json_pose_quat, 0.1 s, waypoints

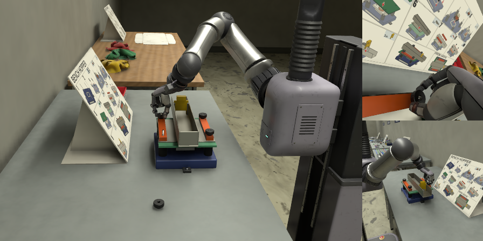R 416 -165 108, 0 1 -100, 69 -72 -1, 9, tips 10 25 104, 15 55 105, 6 37 53, -8 36 47. Base. Camera 476 884 522, -11 -92 -38, -99 10 4
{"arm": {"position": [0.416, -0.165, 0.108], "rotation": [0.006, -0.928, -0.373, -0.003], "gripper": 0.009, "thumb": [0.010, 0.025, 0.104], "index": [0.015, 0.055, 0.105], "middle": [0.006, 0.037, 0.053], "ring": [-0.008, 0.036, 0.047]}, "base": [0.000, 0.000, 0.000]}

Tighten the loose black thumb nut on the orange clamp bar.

{"arm": {"position": [0.415, -0.167, 0.108], "rotation": [0.003, -0.970, -0.244, 0.000], "gripper": 0.000, "thumb": [0.020, 0.056, 0.089], "index": [0.019, 0.023, 0.089]}}
